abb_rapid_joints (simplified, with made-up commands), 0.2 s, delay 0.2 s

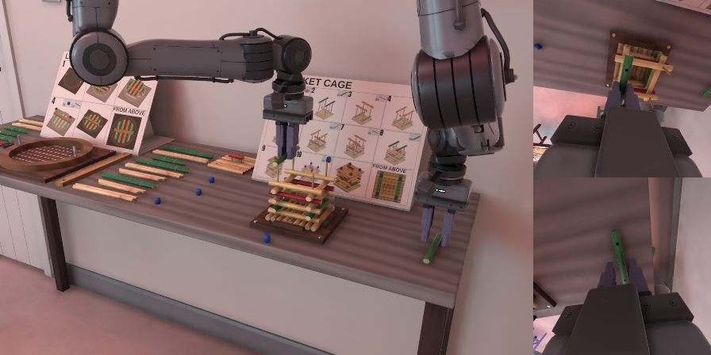R joints -16 16 1 87 -40 -66 43, 292 -311 32, 0 0 -100, -4 -100 0, 28. L joints -6 8 -46 103 11 -93 36, 287 17 155, 1 0 -100, 1 -100 0, 12. Torso joints 650. Base. Camera -629 -400 501, 83 42 -38, 46 -89 1
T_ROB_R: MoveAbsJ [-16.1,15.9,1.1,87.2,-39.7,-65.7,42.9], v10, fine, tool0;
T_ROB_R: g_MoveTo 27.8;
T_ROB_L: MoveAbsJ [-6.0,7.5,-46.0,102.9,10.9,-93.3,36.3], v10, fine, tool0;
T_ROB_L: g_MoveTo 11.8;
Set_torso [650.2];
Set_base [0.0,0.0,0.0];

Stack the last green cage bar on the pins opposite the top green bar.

T_ROB_R: MoveAbsJ [-15.2,16.8,-1.6,83.9,-36.2,-63.1,42.0], v80, fine, tool0;
T_ROB_L: MoveAbsJ [-6.3,7.3,-45.6,101.1,10.8,-91.3,35.9], v60, fine, tool0;
T_ROB_L: g_MoveTo 0.0;
